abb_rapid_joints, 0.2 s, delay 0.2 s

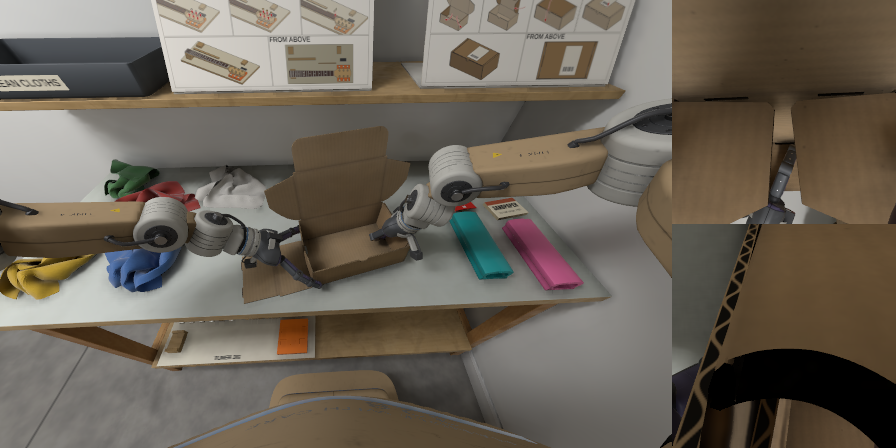R joints 98 23 -115 100 -54 -20 61, 485 -166 808, 40 10 -91, -22 98 1, 15, tips 0 -18 130, 0 13 129. L joints 85 36 -111 103 -17 1 -16, 420 44 828, 17 -75 -64, 97 23 0, 126, tips 0 85 140, 0 -83 140. Torso joints 442. Base. Head -3 49. Camera 105 -4 1308, 65 -3 -76, -5 -100 0
T_ROB_R: MoveAbsJ [98.0,23.2,-115.4,99.6,-54.2,-20.2,60.8], vmax, fine, tool0;
T_ROB_R: g_MoveTo 14.7;
T_ROB_R: Set_thumb [0.0,-18.2,129.9];
T_ROB_R: Set_index [0.0,13.1,129.5];
T_ROB_L: MoveAbsJ [84.6,36.1,-111.5,102.7,-17.0,1.3,-16.2], vmax, fine, tool0;
T_ROB_L: g_MoveTo 126.1;
T_ROB_L: Set_thumb [0.0,84.9,139.7];
T_ROB_L: Set_index [0.0,-83.4,140.1];
Set_torso [442.0];
Set_base [0.0,0.0,0.0];
Set_head [-2.9,48.8];

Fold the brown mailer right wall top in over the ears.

T_ROB_R: MoveAbsJ [97.9,23.2,-115.5,100.1,-54.0,-21.3,60.9], vmax, fine, tool0;
T_ROB_R: g_MoveTo 0.0;
T_ROB_R: Set_thumb [0.0,-2.6,122.4];
T_ROB_R: Set_index [0.0,-4.1,119.1];
T_ROB_L: MoveAbsJ [84.6,36.1,-111.5,102.6,-17.1,1.5,-16.3], vmax, fine, tool0;
T_ROB_L: Set_thumb [0.0,75.3,144.1];
T_ROB_L: Set_index [0.0,-69.1,146.3];
Set_base [0.0,-0.1,0.0];
